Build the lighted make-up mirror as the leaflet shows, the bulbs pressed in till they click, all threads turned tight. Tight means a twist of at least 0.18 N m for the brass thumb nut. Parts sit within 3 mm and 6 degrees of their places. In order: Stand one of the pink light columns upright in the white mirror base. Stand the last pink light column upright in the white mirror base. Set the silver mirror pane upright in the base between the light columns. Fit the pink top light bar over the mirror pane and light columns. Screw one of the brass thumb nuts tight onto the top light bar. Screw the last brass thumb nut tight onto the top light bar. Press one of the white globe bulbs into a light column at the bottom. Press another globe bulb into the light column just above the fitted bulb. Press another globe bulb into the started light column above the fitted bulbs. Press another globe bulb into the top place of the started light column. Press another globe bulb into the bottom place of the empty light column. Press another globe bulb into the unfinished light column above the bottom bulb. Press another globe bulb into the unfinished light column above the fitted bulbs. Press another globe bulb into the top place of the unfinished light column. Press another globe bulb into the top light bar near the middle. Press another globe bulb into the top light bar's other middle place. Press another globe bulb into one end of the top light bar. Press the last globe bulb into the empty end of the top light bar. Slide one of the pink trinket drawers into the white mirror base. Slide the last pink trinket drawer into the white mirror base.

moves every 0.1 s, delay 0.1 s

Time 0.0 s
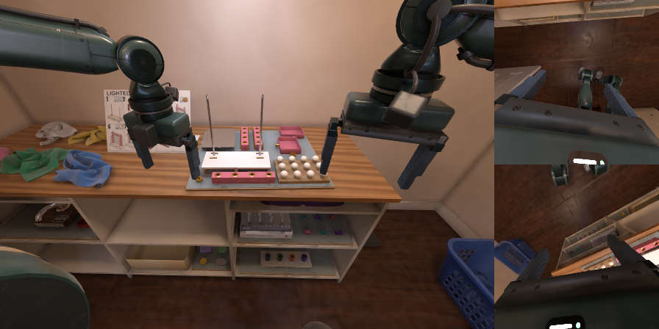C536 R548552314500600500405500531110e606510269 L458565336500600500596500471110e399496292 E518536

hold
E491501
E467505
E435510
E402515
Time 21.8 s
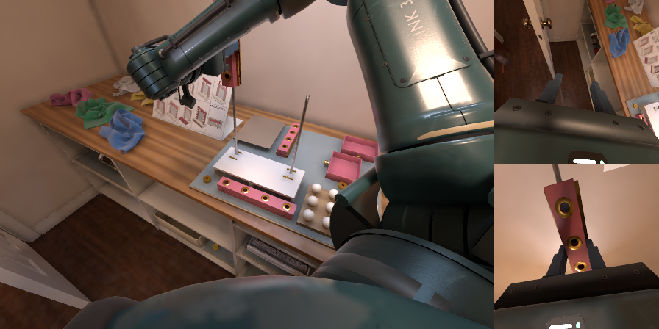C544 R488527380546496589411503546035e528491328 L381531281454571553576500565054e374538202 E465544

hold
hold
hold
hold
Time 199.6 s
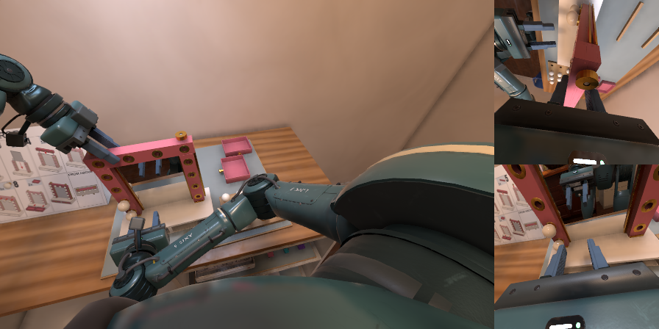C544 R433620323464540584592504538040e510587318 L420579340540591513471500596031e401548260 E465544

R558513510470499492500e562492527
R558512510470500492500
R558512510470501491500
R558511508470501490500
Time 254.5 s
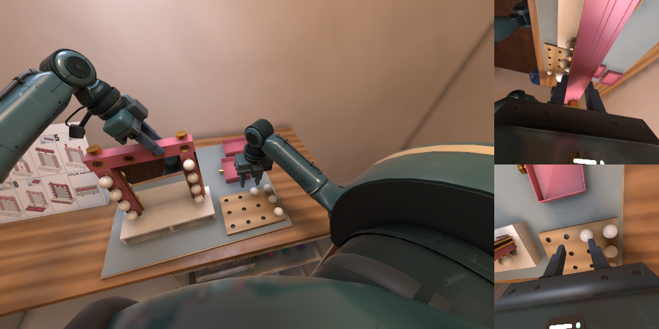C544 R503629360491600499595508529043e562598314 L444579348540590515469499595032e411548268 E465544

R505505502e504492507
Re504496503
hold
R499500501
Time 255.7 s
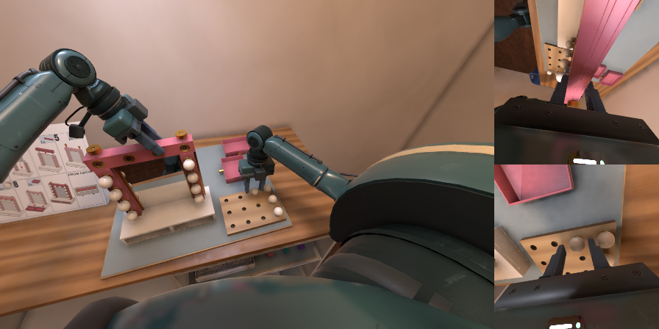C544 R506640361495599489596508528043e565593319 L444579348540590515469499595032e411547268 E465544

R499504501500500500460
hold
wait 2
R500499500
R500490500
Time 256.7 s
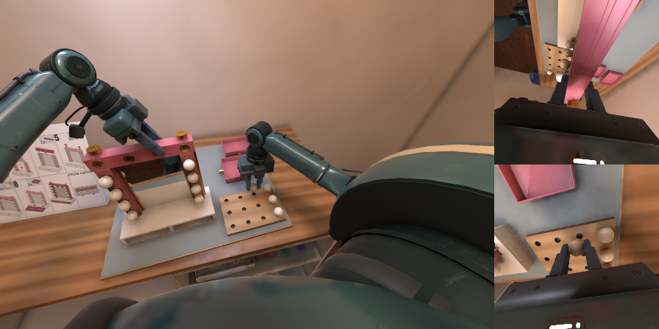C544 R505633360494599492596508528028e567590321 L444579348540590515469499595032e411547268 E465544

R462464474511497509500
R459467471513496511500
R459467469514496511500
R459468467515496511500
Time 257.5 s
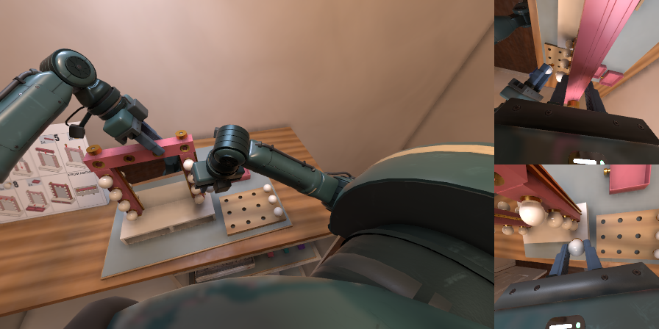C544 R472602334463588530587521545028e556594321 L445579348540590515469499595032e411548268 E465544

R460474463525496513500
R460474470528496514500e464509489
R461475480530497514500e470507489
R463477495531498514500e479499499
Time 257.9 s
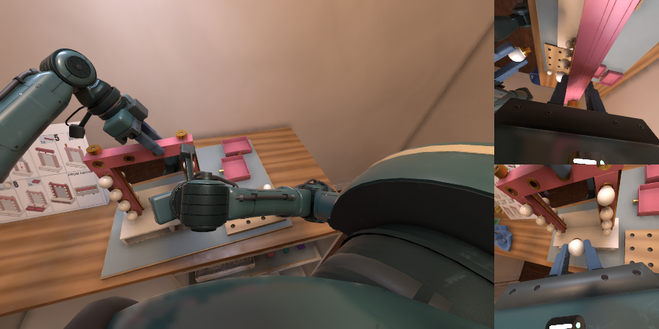C544 R455591318445562556580518558028e539597319 L445579348540590515469499595032e411548268 E465544

R464478512531499513500
R466482527527500511500
R469486535522500508500
R477493533513500504500
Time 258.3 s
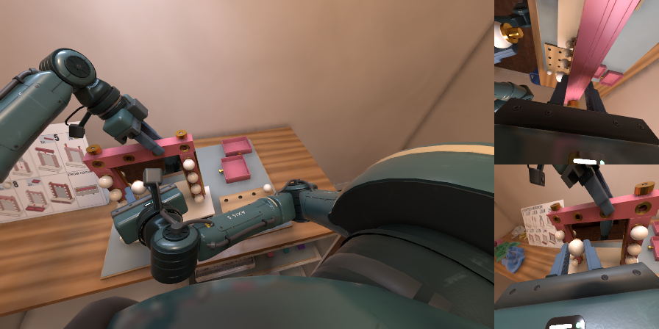C544 R439581321436521574576505564028e532594320 L445579348540590515469499595032e411547268 E465544

R484498525505500502500
R492500514
R498501506
R500501502
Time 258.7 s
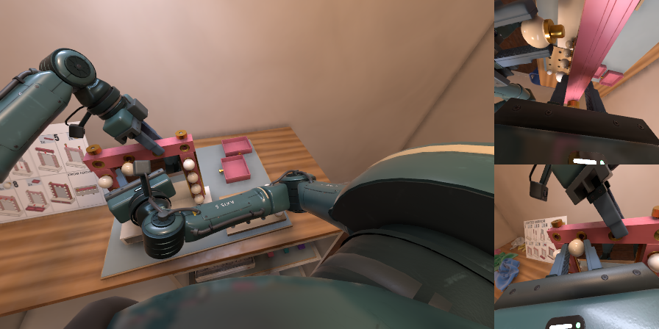C544 R431579330435509576576500565028e531591324 L445579348540590515469499595032e411547268 E465544

hold
hold
R498501507
R497501513
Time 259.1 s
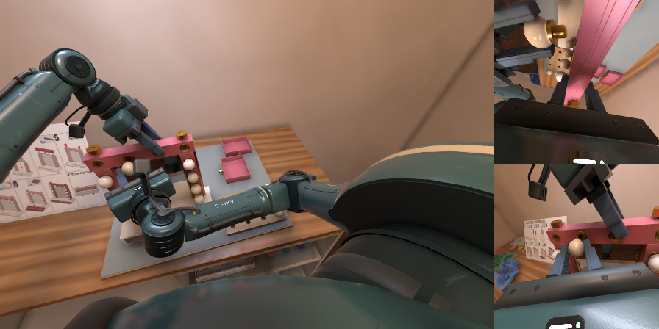C544 R431579331435509576576500565028e531591324 L445579348540590515469499595032e411547268 E465544

R499500511
R501500506
R503500505
R504500505500502500500
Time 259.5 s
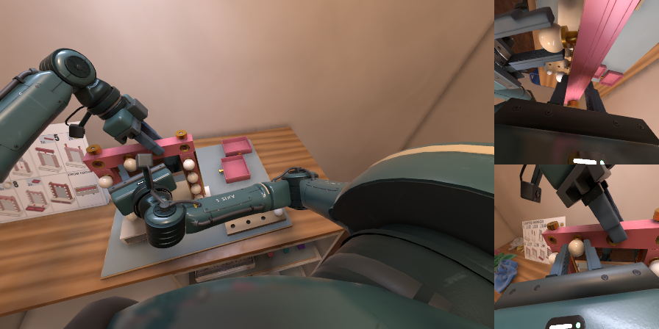C544 R430579335435509576576500565028e532590325 L445579348540590515469499595032e411547268 E465544

R502501504500507500500
R501501504500513500500
R499501504500516500500
R498501504500517500500
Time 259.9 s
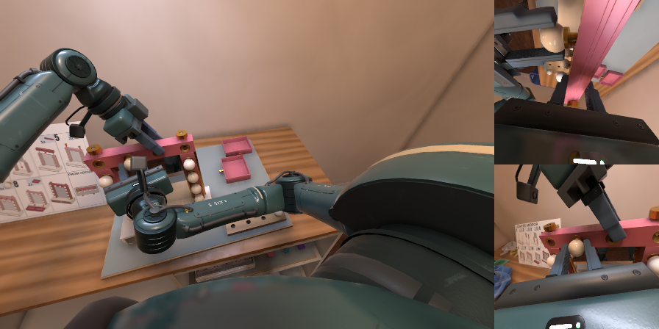C544 R430579335441509580581501559028e528591323 L445579348540590515469499595032e412547268 E465544

R497501504500515500500
R497500504500511500500
R497500509500506500500
R496501513
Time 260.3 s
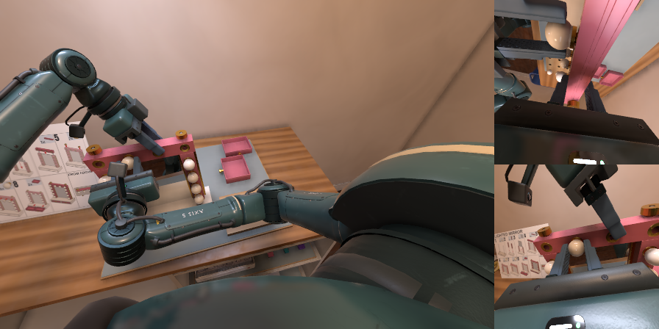C544 R429579336460508591592501540027e517592317 L445579348540590515469499595032e411547268 E465544

R495501518
R494501521
hold
hold
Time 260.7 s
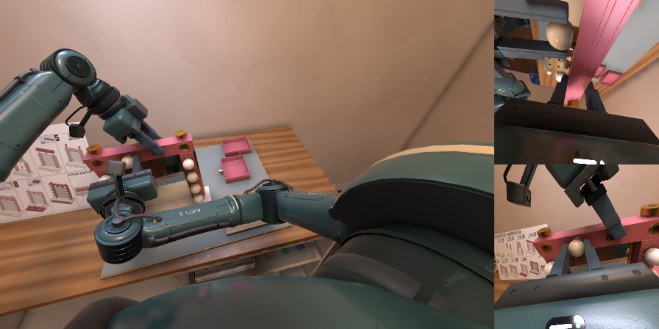C544 R428579337460508591592501540028e516592317 L444579349540590515469498595032e412547269 E465544

hold
R498502508
R501502500
R501501498
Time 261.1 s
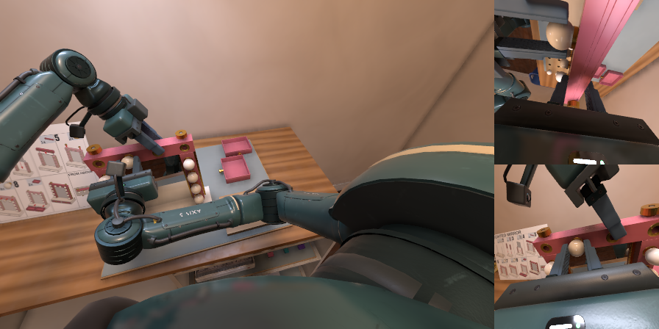C544 R428579336461508592592501539028e516592317 L444579349540590515469498595032e412547269 E465544

R501501498
hold
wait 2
R501501498499500499513
hold
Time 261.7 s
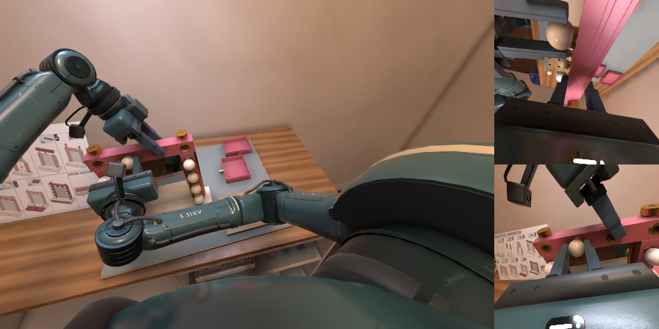C544 R429579336461508592592501540028e516592317 L445579348540590515469498595032e411548268 E465544

hold
hold
R502500495 L502510497497501501500
R506499486 L500504498497500501500
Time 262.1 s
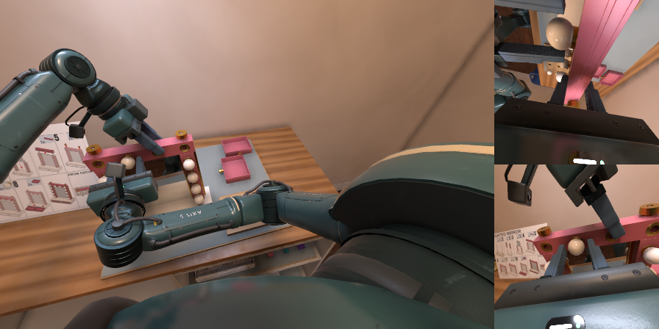C544 R429579335461509592592500539041e516592316 L445579348540590515469498595032e411548268 E465544

R516503480497500500500 L500500499497499501516
R529511481491500498500
R542520490484499495500e533520489 L501494499
R550529502478499494500e546521490 L502484500
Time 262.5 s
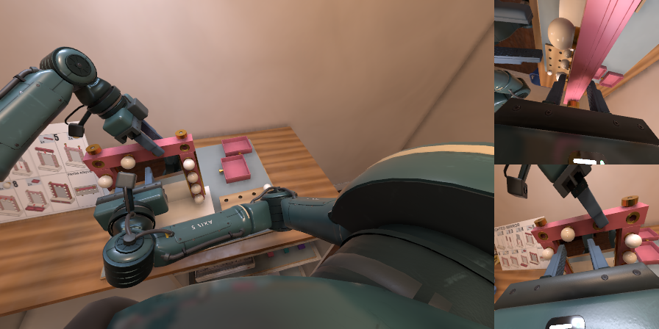C544 R438582327460519590592502540041e520596314 L445579348539591513468500595045e412547268 E465544

R554534509474499493500 L511484503
R555534510474499493500 L524494508
R554533510475500493500 L525507509
R554533509475500492500 L514515505
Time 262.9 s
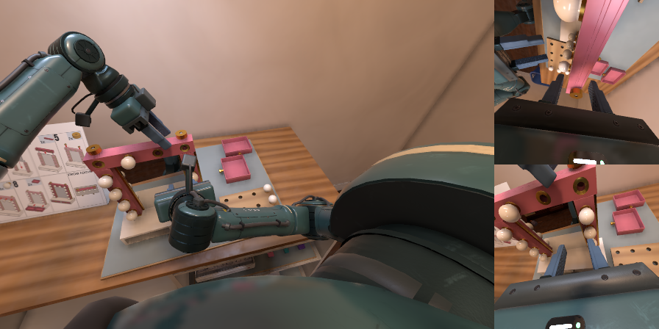C544 R462596331463554575591507540041e541602312 L451575350539591513468501595048e416544271 E465544

R553532508474500492500 L503515501500500500460
R553532507474500492500 L499508500500500500460
R555532507474501491500e552485493 L500502500500500500460
R556531507474501491500e549482492 L500500500500500500466
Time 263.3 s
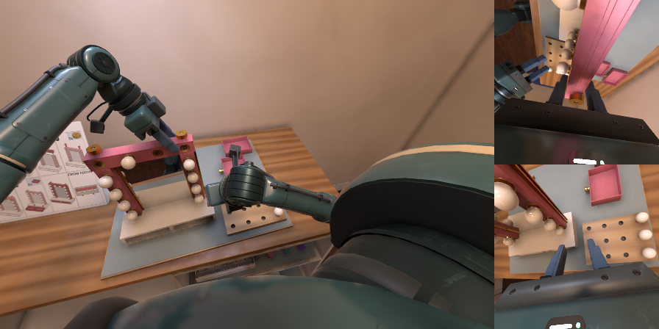C544 R486610335471583548593511536041e566599311 L453579351539591513468501595032e418546272 E465544

R555530506475501491500e545479493 L501502499
R556530506475501491500e539477494 L502505500
R553527506476501491500e531479496 L502508500
R547524505478501491500e521483498 L503512500
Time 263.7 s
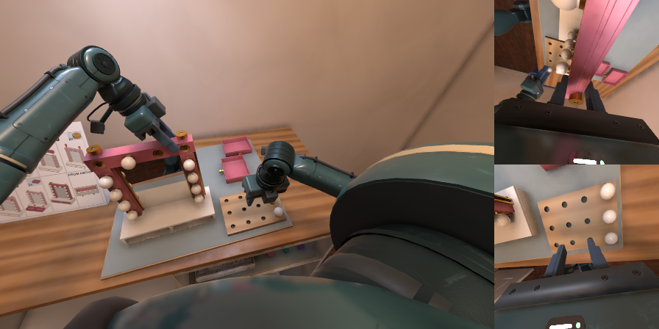C544 R510624338485598514595510531041e586590308 L453580351539591513468501595031e418546272 E465544

R538519504482500493500e513488500 L503514500
R527514504488500495500
R516509503493500497500
hold
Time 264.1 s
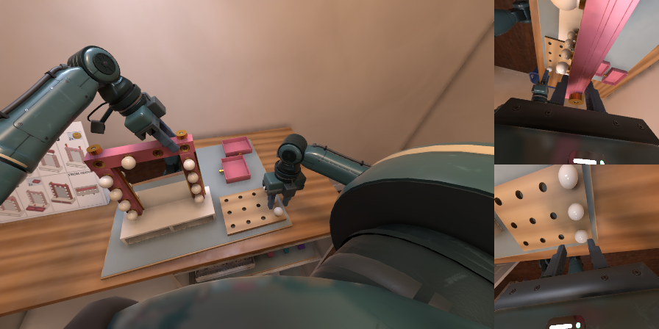C544 R525631340494599491596509528041e593584308 L453579351539591513468500595031e418546272 E465544

R501501501499500499500
R500500501
hold
hold
R500512501
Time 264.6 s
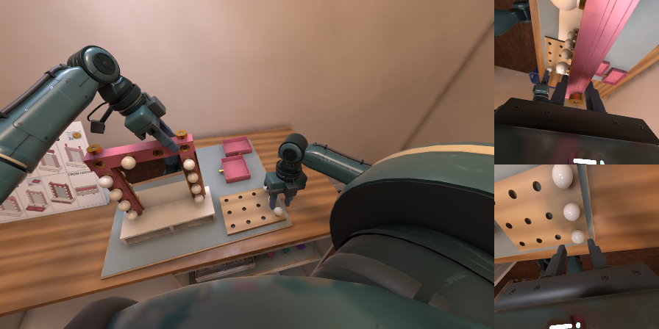C544 R526631340495599489596508528041e593584308 L453579351539591513468500595031e418546272 E465544

R500523501
R500525500
R500521500500500500460
R500513501
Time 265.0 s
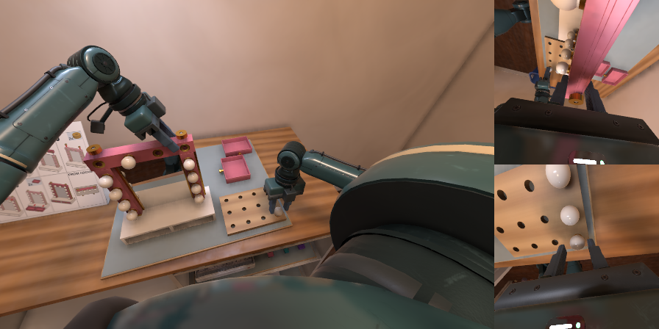C544 R526637340495599489596508528041e593585307 L453579351539591513468500595031e418546272 E465544

hold
hold
R500499501
R500490501
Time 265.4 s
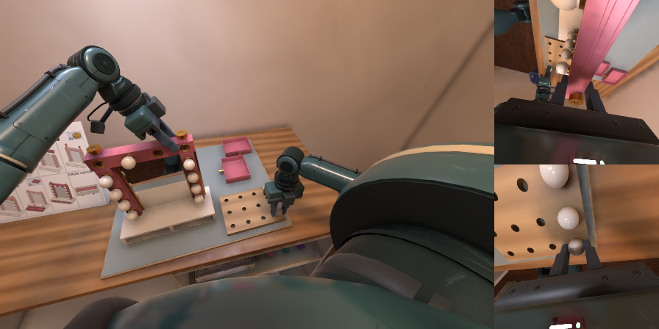C544 R526641340495599489596508528028e592586306 L453579351539591513468500595031e418546272 E465544

R498478501501500501500e502496502
R487467500506499504500
R474461497511497508500
R460461495518495513500
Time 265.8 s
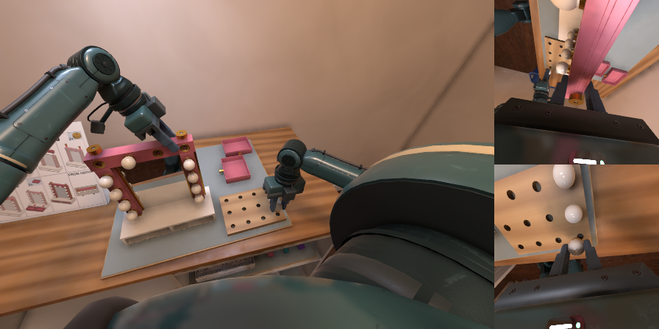C544 R524633340492599493595509529028e593585307 L453579351539591513468500595031e418546272 E465544

R449465494522494517500e490512497
R444466494524494518500e482519497
R443465495526494517500e476521499
R444464495528494516500e470523500
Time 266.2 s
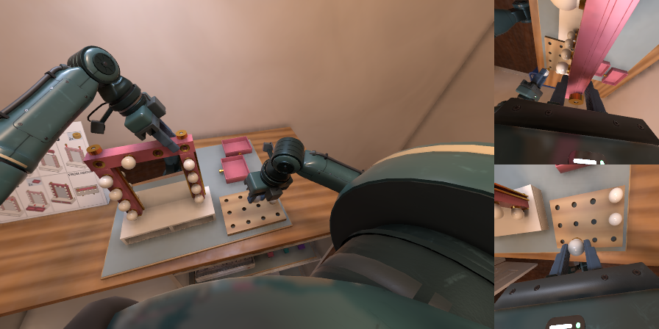C544 R503616337470593522589519541028e589589307 L453579351539591513468500595031e418546272 E465544

R444463495529495516500e465524498
R444462496530496515500e461524496
R446462496531496515500e459521494
R448462497531497514500e461519493
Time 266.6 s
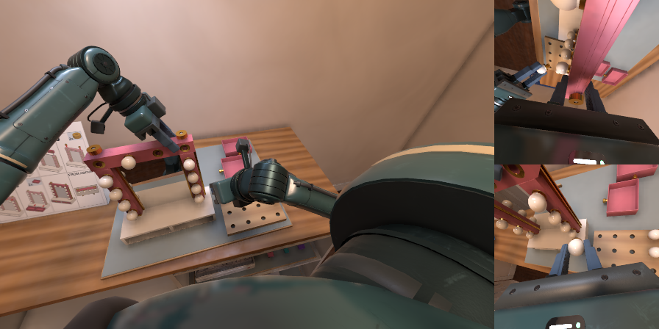C544 R478600334447566554581518557028e573599306 L453580351539591513468500595031e418546272 E465544

R451463498532499513500
R454467501530500512500
R459473505525500510500
R470485511515500506500
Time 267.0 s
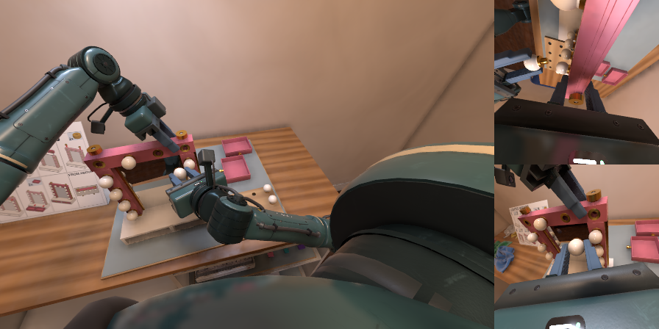C544 R456584332437523574576505564028e556606304 L453580351539591513468500595031e418546272 E465544

R481496515506500503500
R491501512
R498502506500501500500
hold
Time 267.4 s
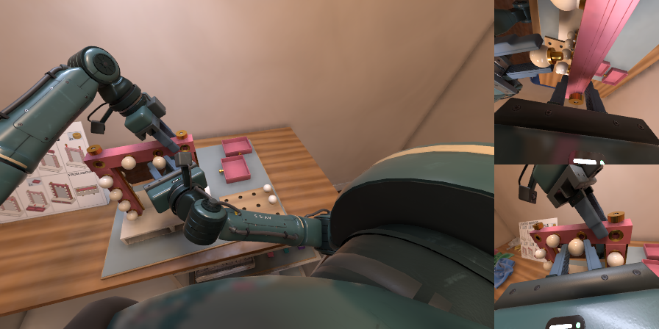C544 R447579336435509576576500565028e549606305 L453580351539591513468500595031e418546272 E465544

hold
hold
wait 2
R501502502
hold
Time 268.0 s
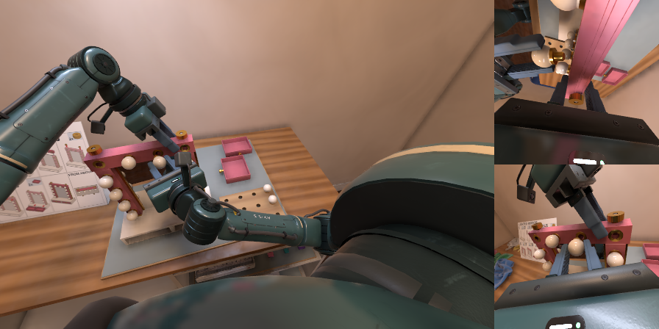C544 R447580336436509576577500564028e549607305 L453580351539591513468500595031e418546272 E465544

hold
hold
R498501507
R497501512
R499501510
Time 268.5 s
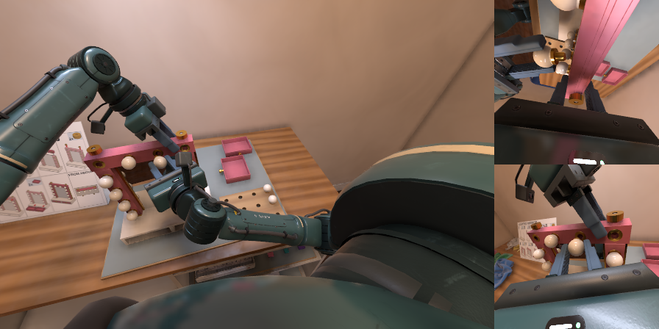C544 R447580337436509576577500564028e549606305 L453580351539591513468500595031e418546272 E465544

R501501506
R503501505
R504501504
R503501504500506499500
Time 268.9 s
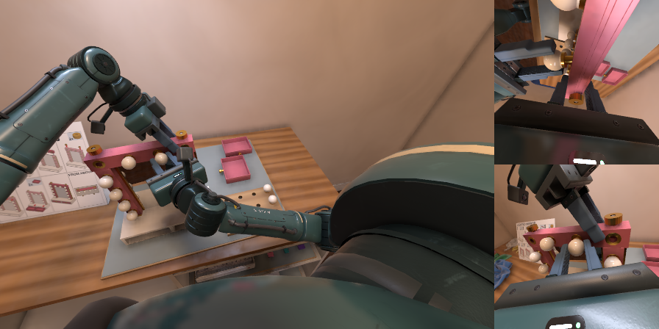C544 R446580340436509576576500565028e550605307 L453580351539591513468500595031e418546272 E465544

R502501504500513499500
R500501504500517500500
R498501505500517500500
R498501505499514500500
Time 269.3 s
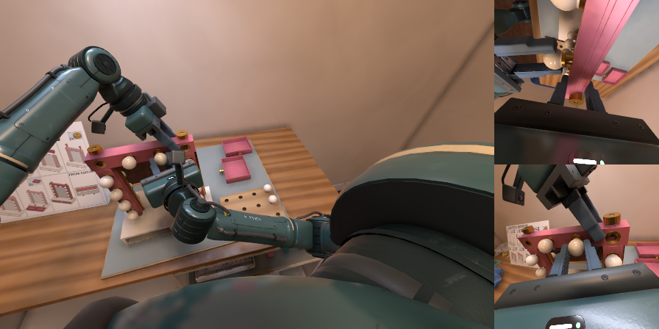C544 R446580340446509584584500554028e543608303 L453580351539591513468500595031e419546272 E465544

R498500505499511500500
R497500509500506500500
R496501513
R496501515500501500500
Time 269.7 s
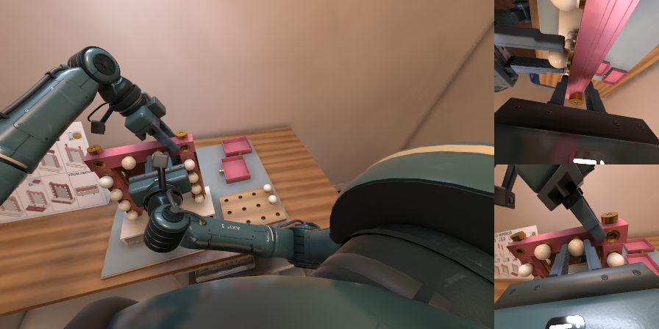C544 R444580341460509591592500540028e533609299 L453580351539591513468500595031e419546272 E465544

R496501518
L504514499
hold
hold
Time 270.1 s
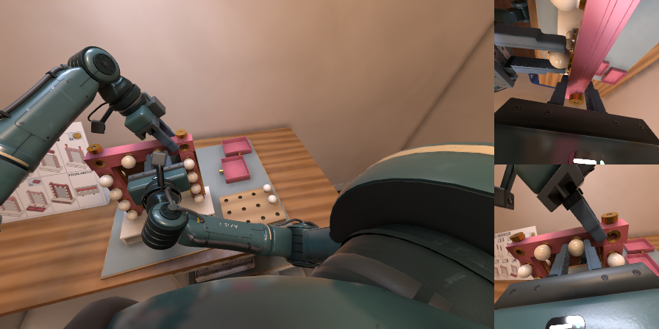C544 R444580342460509591592500540028e532608300 L453580352539591514468500595032e419546273 E465544

R499502507
R502502499
R502501498
R501501499
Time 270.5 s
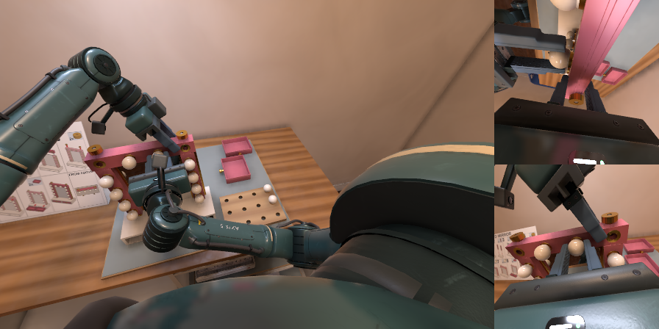C544 R445580341461508592592500540028e533609299 L453580351539591514468499595032e418546272 E465544

hold
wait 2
R501501499500500500512
hold
hold
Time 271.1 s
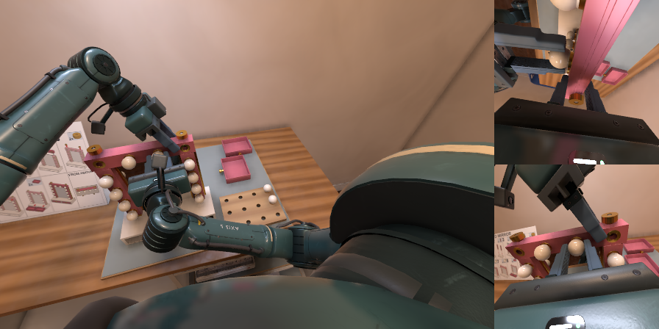C544 R445580341461508592592500539033e533609299 L453580351539591514468499595031e418546272 E465544

hold
R502501496 L503510500
R506500487 L501503500
R516503482496500499500 L501500500499500500517
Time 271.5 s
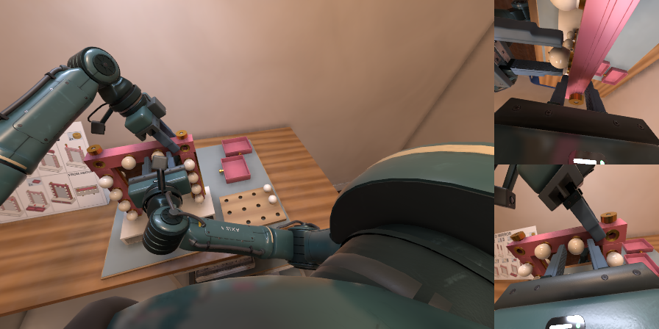C544 R445580340461508592592500539040e533609298 L453580351539591514468499595031e418546272 E465544

R528511483489499497503
R539522493482499495500 L500494499
R547532507475499493500 L498484499
R550537515472499492500 L486482496e491487497
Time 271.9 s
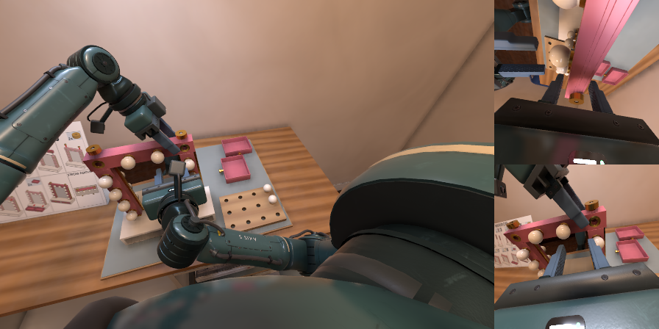C544 R457585334460524588591502540043e541611293 L453578351539591513468500595048e418546272 E465544

R550538516471499491500 L469488490
R550538515470500491500e531496501 L458497486
R550538514469500491500e526496501 L458505486
R551538514469500490500e523494503 L470512490
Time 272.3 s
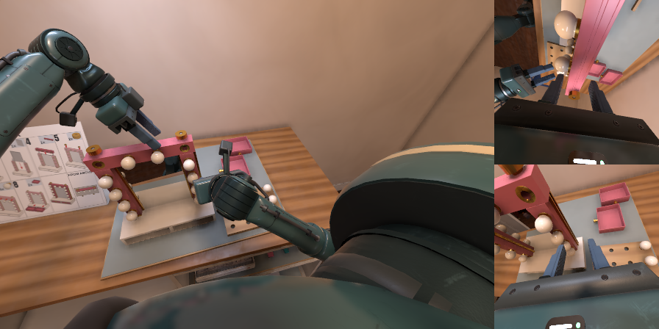C544 R479601341465564569592508539043e557610294 L442573347539591513468500595048e411543268 E465544

R551537513470500490500e521491508 L486517495
R549536513470501490500e528483519 L497515499500500500460
R548535513470501489500e537472531 L500507500500500500460
R546531512472501490500e538464534 L500502501500500500460
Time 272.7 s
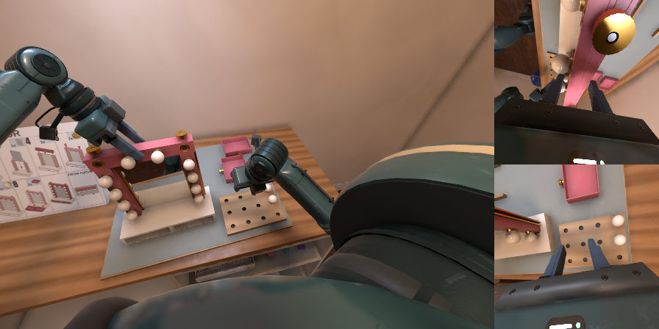C544 R501617347478592532593511534043e568606298 L434579344539591513468500595043e406547264 E465544

R542526511475501491500e532464530 L500501500500500500466
R533521508480501492500e522470524 L501503500
R523515506486501494500e513478518 L501506500
R514509503492500497500e507487510 L502510500
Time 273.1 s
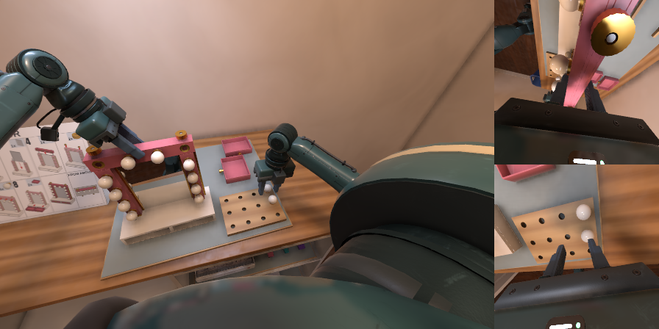C544 R519629352492600496595509529043e582591311 L434579344539591513468500595031e406547264 E465544

R506504501497500499500e503494504 L503513500
R500501500 L503515500
hold
hold
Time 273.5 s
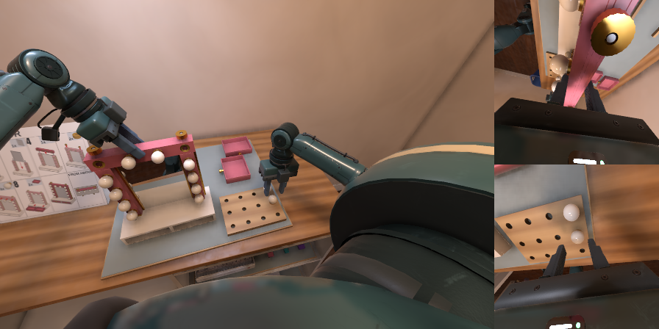C544 R523631353495599489596508528043e584587314 L434579345540591513468500595031e406547265 E465544

hold
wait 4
R499512500e502498500
R499523500500500499500e503496501
R500525501e502499499
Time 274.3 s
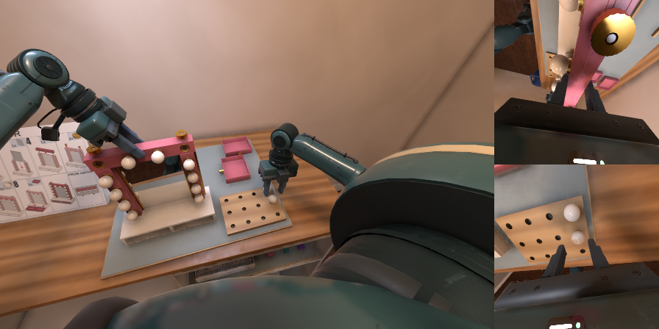C544 R522633353495599489596508528043e584587314 L434579345540591513468500595031e406547265 E465544

R500521501500500500460
R500513500499500500460
R500505500500501500461
hold
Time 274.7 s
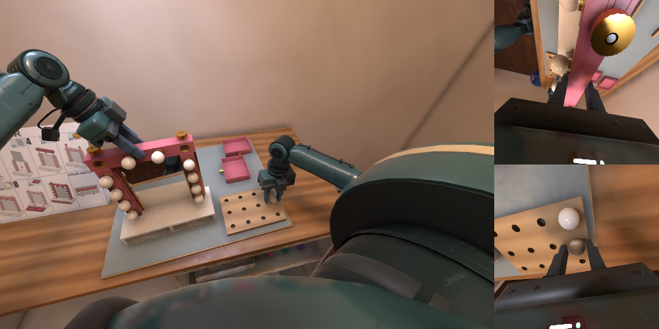C544 R522642352496599489596507528030e584588313 L434579345540591513468500595031e406547265 E465544

R500500501500500500500
hold
R500499501
R500490500
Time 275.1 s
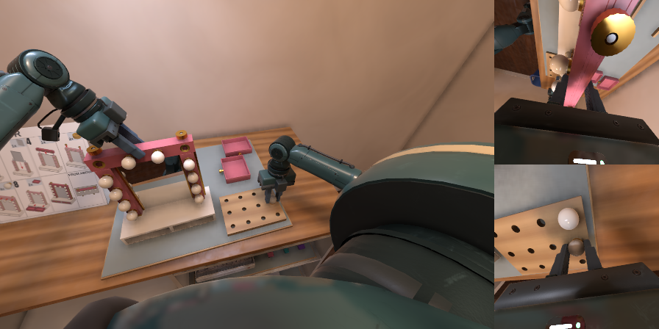C544 R522642353496599489596507528028e584588313 L434579345540591513468500595031e406547265 E465544

R498478500
R487469495504499503500
R474465489508498507500
R461468484512496510500
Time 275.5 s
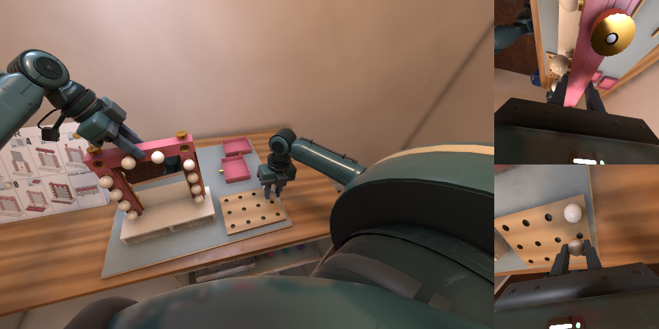C544 R520633351494599492596508528028e585586314 L434579345540591513468500595031e406547265 E465544

R451473481515495512500e487514497
R445475479517495513500e479519497
R444475480518496513500e474518499
R444475482519496512500e469517500
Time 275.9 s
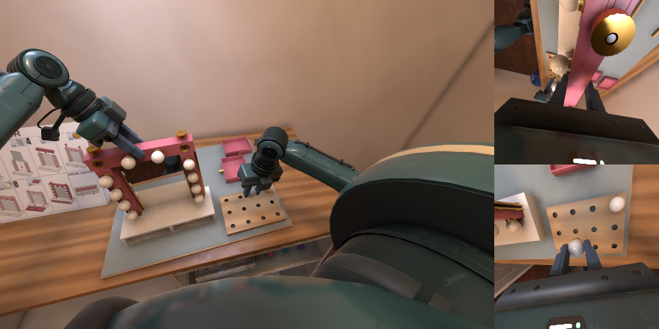C544 R500619343477596513591517538028e580590314 L434579345540591513468500595031e406547265 E465544

R443475482519495512500e464518500
R443475484520495512500e460517500
R443475485521496512500e457515499
R442474486521497512500e455512498
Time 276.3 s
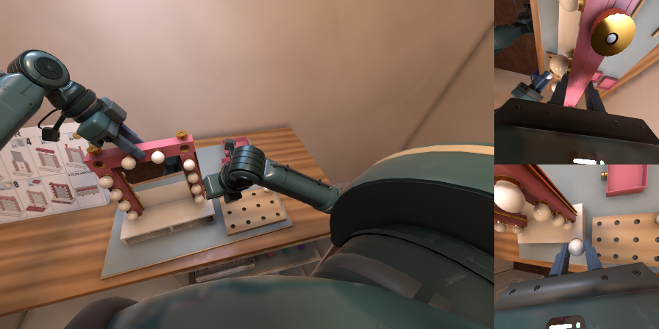C544 R475608335458583537585520549028e564598314 L434579345540591513468500595031e406547265 E465544

R443474487522497511500e454509497
R443473488524497511500e454506496
R443472489524498511500e455503495
R443471488525499511500e455500495
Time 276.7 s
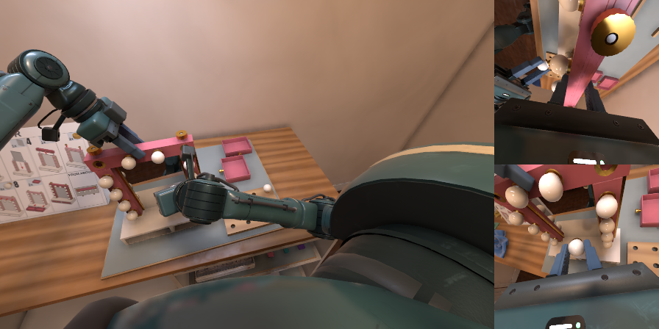C544 R450596328444558559579516559028e544602312 L434579345540591513468500595031e406547265 E465544

R445471489526499511500e457496495
R448473493525500510500
R453477499521500508500
R465487508513500505500
